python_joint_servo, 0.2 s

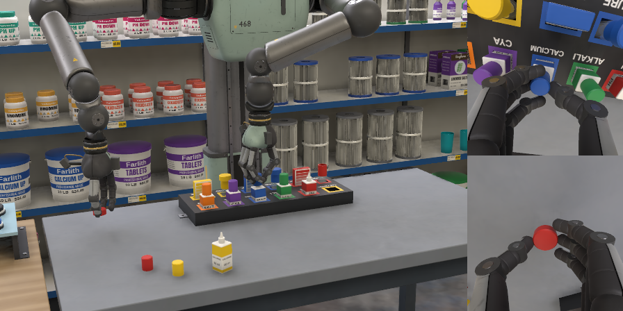R joints 81 93 -123 109 -50 -13 -55, 270 -520 61, 1 0 -100, -92 39 -1, 30, tips 0 -24 145, 23 19 146, 0 24 147, -23 20 147. L joints 82 -8 -114 101 -68 -12 114, 305 -93 100, 0 -1 -100, -12 99 -1, 15, tips 0 11 142, 23 -9 144, 0 -22 147, -23 -5 141. Torso joints 915. Base. Camera 1908 -711 608, -92 31 -25, 33 94 -3
right.servo_j([1.420, 1.618, -2.152, 1.906, -0.867, -0.222, -0.961])
right.gripper.move(0.030)
right.move_thumb(0.000, -0.024, 0.145)
right.move_index(0.023, 0.019, 0.146)
right.move_middle(0.000, 0.024, 0.147)
right.move_ring(-0.023, 0.020, 0.147)
left.servo_j([1.424, -0.134, -1.983, 1.754, -1.194, -0.207, 1.995])
left.gripper.move(0.015)
left.move_thumb(0.000, 0.011, 0.142)
left.move_index(0.023, -0.009, 0.144)
left.move_middle(0.000, -0.022, 0.147)
left.move_ring(-0.023, -0.005, 0.141)
torso.move(0.915)
base.move(0.000, 0.000, 0.000)

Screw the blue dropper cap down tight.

right.servo_j([1.420, 1.619, -2.152, 1.908, -0.868, -0.224, -0.961])
right.gripper.move(0.015)
right.move_thumb(0.000, -0.022, 0.145)
right.move_index(0.023, 0.018, 0.146)
right.move_middle(0.000, 0.020, 0.146)
right.move_ring(-0.023, 0.019, 0.146)
left.servo_j([1.476, -0.160, -2.032, 1.762, -1.137, -0.165, 1.514])
left.gripper.move(0.000)
left.move_thumb(0.000, -0.007, 0.132)
left.move_index(0.023, -0.001, 0.140)
left.move_middle(0.000, 0.003, 0.138)
left.move_ring(-0.023, -0.003, 0.141)
base.move(0.000, 0.000, 0.001)
